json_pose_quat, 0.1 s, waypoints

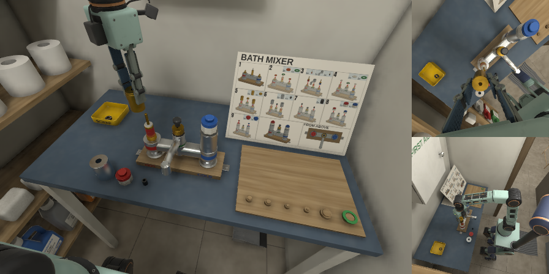R 448 42 254, 0 0 -100, -50 -87 0, 40. Base. Camera 62 -217 528, 69 12 -71, 19 -98 2
{"arm": {"position": [0.448, 0.042, 0.254], "rotation": [0.000, 0.966, -0.258, -0.001], "gripper": 0.040}, "base": [0.000, 0.000, 0.000]}

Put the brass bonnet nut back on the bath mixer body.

{"arm": {"position": [0.447, 0.023, 0.247], "rotation": [0.002, 0.980, -0.199, -0.002], "gripper": 0.031}}
